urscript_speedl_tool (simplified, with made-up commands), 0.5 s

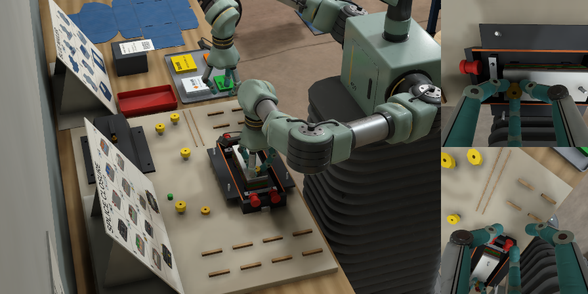R -17 1121 1677, 0 100 0, 97 0 26, 40, tips 0 -28 146, 24 14 147, -24 14 146. L 65 1195 1396, 0 100 -1, -72 0 70, 19, tips 0 17 146, 15 -8 146, -16 -9 146. Base. Camera 1291, -2 62 78, 100 2 0

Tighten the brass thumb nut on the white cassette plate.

right: speedl(in_tool([0.000, 0.000, 0.000, 0.00, 0.00, 0.00]), a=5)
right: rq_move(183)
right: set_thumb([0.000, 0.000, 0.000])
right: set_index([0.000, 0.000, 0.000])
right: set_middle([0.000, 0.000, 0.000])
left: speedl(in_tool([-0.001, 0.001, 0.000, -0.01, 0.00, 2.13]), a=5)
left: rq_move(248)
left: set_thumb([0.000, 0.000, 0.000])
left: set_index([0.000, 0.000, 0.000])
left: set_middle([0.000, 0.000, 0.000])
set_base([0.000, 0.000, 0.000])
